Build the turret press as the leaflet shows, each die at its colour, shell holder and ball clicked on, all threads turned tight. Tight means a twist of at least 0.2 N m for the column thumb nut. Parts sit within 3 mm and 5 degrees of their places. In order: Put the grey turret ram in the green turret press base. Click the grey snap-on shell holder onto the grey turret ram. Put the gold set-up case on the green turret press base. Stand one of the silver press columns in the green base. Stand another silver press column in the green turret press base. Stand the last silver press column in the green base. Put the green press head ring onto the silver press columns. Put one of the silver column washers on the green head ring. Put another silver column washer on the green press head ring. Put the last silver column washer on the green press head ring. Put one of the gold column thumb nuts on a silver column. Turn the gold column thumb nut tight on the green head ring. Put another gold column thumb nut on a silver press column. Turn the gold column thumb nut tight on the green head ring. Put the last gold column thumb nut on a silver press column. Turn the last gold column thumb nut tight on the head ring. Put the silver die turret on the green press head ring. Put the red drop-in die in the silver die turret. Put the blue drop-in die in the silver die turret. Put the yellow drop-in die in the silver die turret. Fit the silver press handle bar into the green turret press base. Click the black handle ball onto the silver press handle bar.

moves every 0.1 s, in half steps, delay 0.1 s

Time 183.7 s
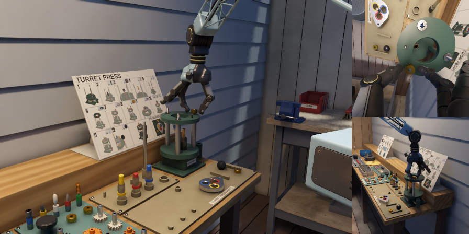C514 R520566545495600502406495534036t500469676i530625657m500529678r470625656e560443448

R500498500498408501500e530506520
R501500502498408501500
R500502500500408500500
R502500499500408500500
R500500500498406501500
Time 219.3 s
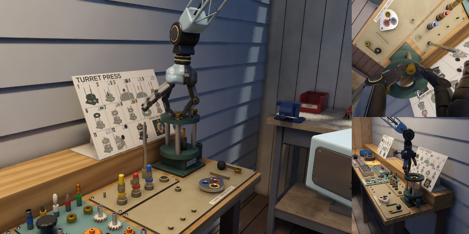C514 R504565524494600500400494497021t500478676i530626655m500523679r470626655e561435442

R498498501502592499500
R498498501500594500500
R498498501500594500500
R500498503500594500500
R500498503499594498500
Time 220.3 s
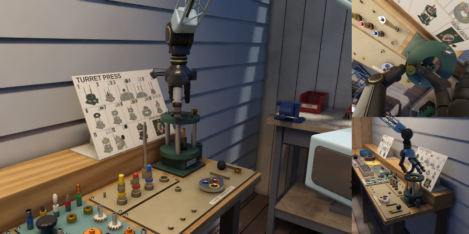C514 R503565523500600505514495599021t500478676i530626655m500523679r470626655e540438428

R502498503500590500500
R502496503499590498500e461530481
R502498503499590498500
R501498502500588497500
R504496502502588499500
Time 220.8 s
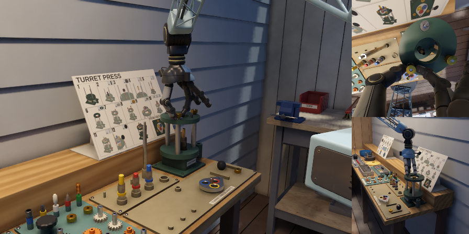C514 R503565524503600502584496555021t500478676i530626655m500523679r470626655e530445423

R504498502500590500500
R503496500500590500500
R503498500500588500500
R504496499500588500500e478528494
R504496499498590501500
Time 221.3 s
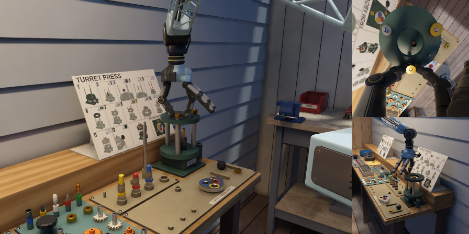C514 R503565524504600499598496483021t500478676i530626655m500523679r470626655e524451421

R504498499497592500500e460556482
R503498498499594498500e442582471
R500498497499584498500e454570474
R502498496500568500500
R504498499498542501500
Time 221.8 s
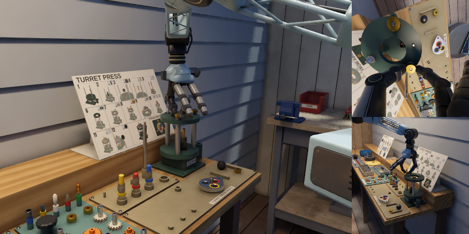C514 R503565524502600495547495412021t500478676i530626655m500522679r470626655e514466416

R503498498500518500500
hold
hold
R502498496498496501500t500499500m500492497
R502498496498494501500t500499500m500496499
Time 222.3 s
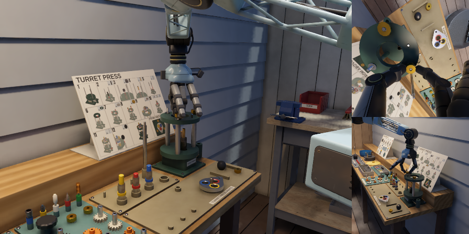C514 R504565524501600495535495406021t500478676i530626655m500522679r470626655e513468416

R502498496500484500500t500501500m500501500e499500498
R502498499500470500500t500501499
R500500500500448500500t500501499m500502500
R502500499500428500500m500502500
R502498499500418500500t500499500m500503500e520462507
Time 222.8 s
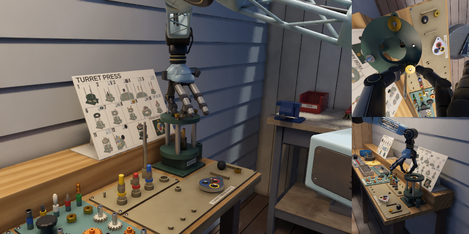C514 R504565524502600496561495421025t500475676i530626655m500523679r470626655e513466416

R500498500500412500500t500496500m500505500
R500498500500410500500t500493500i500499501m500505500r500499501
R500500497500412500500t500494500
R499498498501412502500t500497499m500501499
R503500500503412500500i500499501r500499501
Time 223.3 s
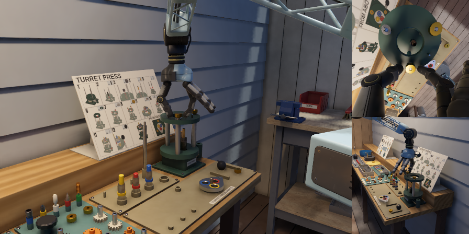C514 R504565524504600499600496491036t500469676i530626656m500529679r470626656e518457418

R501498502502412499500t500501500e514476499
R500500500500412500500
R500500500500412500500
R503498500500412500500
R502498499500412500500e523472508
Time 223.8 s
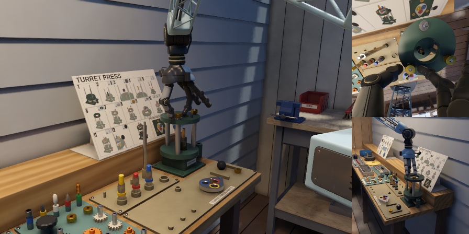C514 R504565524503600503573496568035t500469676i530625657m500528678r470625657e524450419

R499500498501412502500
R500500500501412502500
R503498500500412500500
R503498500500412500500
R500500500500412500500e531480519
